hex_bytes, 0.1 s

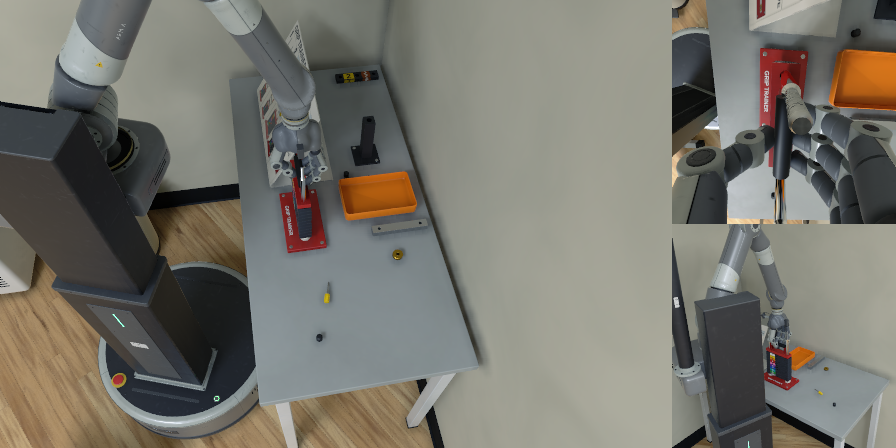R -63 1008 816, 2 100 1, 98 -2 19, 13, tips 0 -19 175, 30 17 178, 0 16 178, -30 16 178. Base. Camera 1981, 2 84 55, 100 -3 0

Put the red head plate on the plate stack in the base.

800804820800800800FFF80078084780084C82280084C82180084D826800800800
